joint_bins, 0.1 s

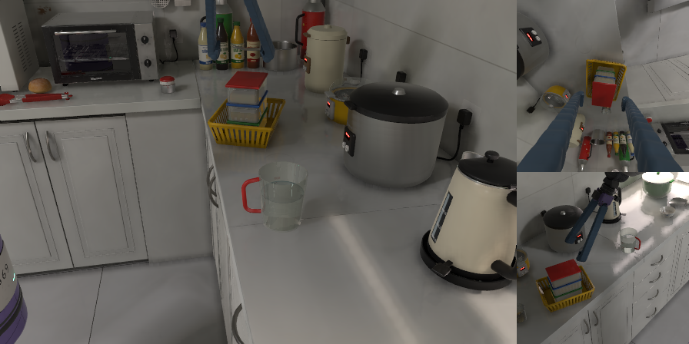R joints -15 22 91 35 50 -72, 762 388 291, 21 52 -83, -93 37 -1, 130. Torso joints 83. Camera 579 -850 595, 16 86 -49, 98 -18 0

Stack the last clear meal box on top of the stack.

done
